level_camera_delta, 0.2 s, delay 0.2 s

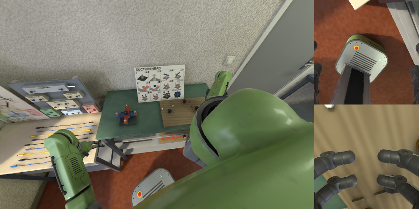R 420 669 549, -1 100 -1, -26 -1 -97, 26, tips 18 -21 130, 18 21 131, -18 21 131, -18 -21 131. L -388 674 145, 0 100 0, 44 0 90, 126, tips 18 74 147, 18 -74 147, -18 -74 147, -18 74 147. Base. Head -35 52. Camera 744, 0 79 62, 100 0 0

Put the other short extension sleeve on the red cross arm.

R513507503501501499499t501500500i500500500m500500500r500500500 L500500500 B500500500
